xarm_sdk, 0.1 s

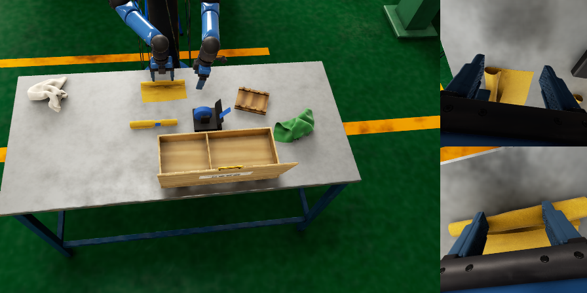R 385 -51 893, 0 0 -100, 7 100 0, 78. L 446 110 933, -2 -20 -98, 100 -7 0, 80. Base. Camera 1534 -88 2312, -46 15 -88, 18 98 8
right.set_servo_cartesian([384.6, -50.9, 893.3, -179.9, 0.1, 176.3])
right.set_gripper_position(704)
left.set_servo_cartesian([445.6, 110.5, 932.8, -179.9, 11.8, 86.0])
left.set_gripper_position(725)
base.move(0.0, 0.0, 0.0)

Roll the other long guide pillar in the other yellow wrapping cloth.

right.set_servo_cartesian([392.0, -51.4, 891.5, -179.8, 0.0, 176.2])
left.set_servo_cartesian([446.1, 110.4, 932.5, -179.8, 11.8, 86.0])
base.move(0.1, 0.1, 0.0)
